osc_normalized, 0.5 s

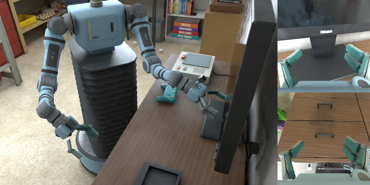R 527 -229 170, 54 53 -65, -71 71 -1, 114. L 676 319 305, 82 51 -27, 53 -85 0, 120. Camera 1260 -308 939, -75 32 -58, 40 91 -1

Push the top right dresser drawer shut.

[-0.016, -0.011, -0.003, 0.002, 0.008, -0.008, -1.00, -0.289, -0.169, 0.093, 0.000, 0.000, 0.003, -1.00]
